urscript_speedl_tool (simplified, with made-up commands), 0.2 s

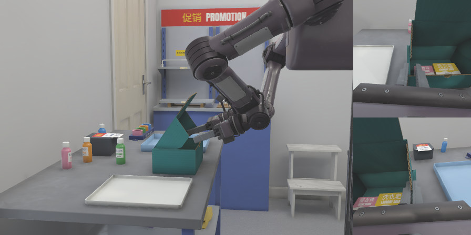R 53 277 1571, -94 32 14, 15 -1 99, 2. L 69 265 1368, -90 38 22, 25 5 97, 15. Base. Camera 388, 0 14 99, 100 1 0

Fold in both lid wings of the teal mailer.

right: speedl(in_tool([0.000, 0.000, 0.000, 0.00, 0.00, 0.00]), a=5)
right: rq_move(255)
left: speedl(in_tool([0.076, -0.032, -0.147, -0.65, -0.44, 0.73]), a=5)
left: rq_move(128)
set_base([0.000, 0.000, 0.00])
